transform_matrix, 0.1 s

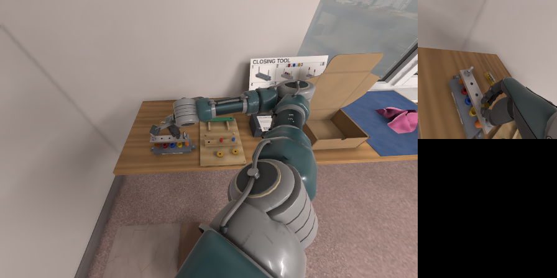R 450 -325 103, 3 -1 -100, 96 -27 4, 7, tips 15 35 124, 23 55 125, 5 59 125, -10 43 56, -22 42 51. Base. Head -54 50. Camera 84 -89 570, 39 -50 -77, -80 -59 -2
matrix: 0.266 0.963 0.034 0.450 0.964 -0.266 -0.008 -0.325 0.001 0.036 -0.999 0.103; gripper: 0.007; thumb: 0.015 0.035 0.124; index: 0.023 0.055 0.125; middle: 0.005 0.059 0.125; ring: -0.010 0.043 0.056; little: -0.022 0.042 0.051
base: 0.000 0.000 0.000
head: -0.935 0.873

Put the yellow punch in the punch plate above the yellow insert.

matrix: 0.267 0.963 0.040 0.450 0.964 -0.267 -0.008 -0.326 0.003 0.040 -0.999 0.097; gripper: 0.000; thumb: 0.016 0.047 0.121; index: 0.022 0.050 0.123; middle: 0.006 0.053 0.122; ring: -0.010 0.043 0.055; little: -0.021 0.041 0.052
